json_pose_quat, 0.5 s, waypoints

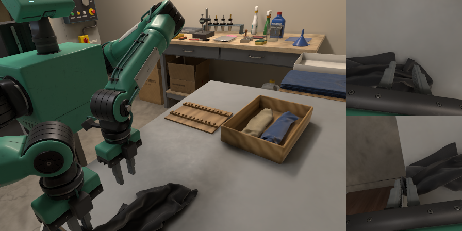R 500 -332 98, 0 0 -100, 11 99 0, 10. L 471 -159 89, 0 -1 -100, 11 99 -1, 33. Base. Camera 830 -488 514, -45 76 -48, 87 48 -6
{"right": {"position": [0.500, -0.332, 0.098], "rotation": [0.001, -0.053, -0.999, 0.001], "gripper": 0.010}, "left": {"position": [0.471, -0.159, 0.089], "rotation": [0.001, 0.054, 0.999, -0.004], "gripper": 0.033}, "base": [0.000, 0.000, 0.000]}

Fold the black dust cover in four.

{"right": {"position": [0.500, -0.334, 0.097], "rotation": [-0.004, -0.053, -0.993, -0.104], "gripper": 0.006}, "left": {"position": [0.471, -0.188, 0.069], "rotation": [0.000, -0.019, 1.000, -0.005]}}
